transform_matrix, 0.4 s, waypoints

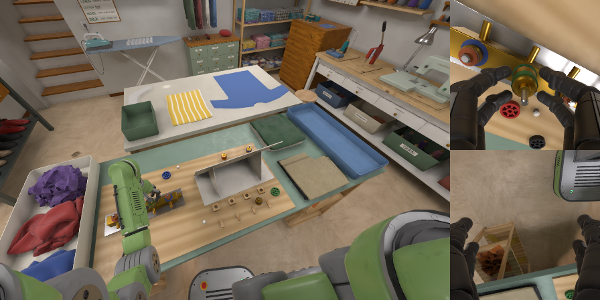R 106 -496 159, 0 0 -100, 0 100 0, 126, tips 18 -74 147, 18 74 147, -18 74 147, -18 -74 147. L 459 311 90, 0 0 -100, -67 74 0, 33, tips 18 25 147, 18 -25 147, -18 -25 147, -18 25 147. Base. Camera 109 -8 829, 64 -7 -76, -10 -99 0
right matrix: -1.000 0.000 -0.002 0.106 0.000 1.000 0.000 -0.496 0.002 0.000 -1.000 0.159; gripper: 0.126; thumb: 0.018 -0.074 0.147; index: 0.018 0.074 0.147; middle: -0.018 0.074 0.147; ring: -0.018 -0.074 0.147
left matrix: -0.738 -0.675 -0.005 0.459 -0.675 0.738 0.002 0.311 0.002 0.005 -1.000 0.090; gripper: 0.033; thumb: 0.018 0.025 0.147; index: 0.018 -0.025 0.147; middle: -0.018 -0.025 0.147; ring: -0.018 0.025 0.147
base: 0.000 0.000 0.000

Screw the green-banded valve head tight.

right matrix: -1.000 0.000 -0.002 0.106 0.000 1.000 0.001 -0.496 0.002 0.001 -1.000 0.159
left matrix: 0.127 -0.992 -0.003 0.459 -0.992 -0.127 0.002 0.311 -0.002 0.003 -1.000 0.091; gripper: 0.034; thumb: 0.019 0.025 0.147; middle: -0.018 -0.025 0.146; ring: -0.018 0.025 0.146
